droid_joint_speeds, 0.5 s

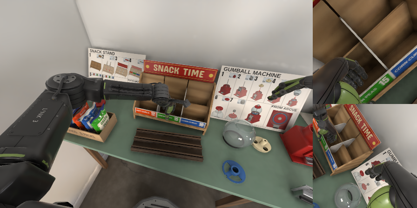R joints 111 85 -77 120 -77 81 -168, 378 -323 336, 0 1 -100, 89 46 0, 96, tips 15 -12 123, 21 106 124, 4 106 125, -13 107 122, -28 104 102. L joints 87 22 -102 93 59 -61 67, 523 8 80, -12 0 -99, -96 27 11, 42, tips 15 -19 124, 21 -79 123, 4 -72 125, -12 -71 122, -28 -74 109. Torso joints 461. Base. Head 9 45. Camera 103 11 582, 70 11 -71, 16 -99 0

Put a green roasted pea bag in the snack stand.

[0.00, 0.00, 0.00, 0.00, 0.00, 0.00, 0.00, 0.00, 0.000, 0.000, 0.000, 0.000, 0.000, 0.000, 0.000, 0.000, 0.000, 0.000, 0.000, 0.000, 0.000, 0.000, 0.000, 0.02, 0.00, 0.02, 0.00, 0.03, -0.02, -0.02, 0.61, 0.000, 0.000, 0.000, 0.000, 0.007, 0.002, 0.000, 0.000, 0.000, 0.000, 0.000, 0.000, 0.000, 0.000, 0.000, 0.000, 0.000, 0.000, 0.000, 0.00, 0.00]
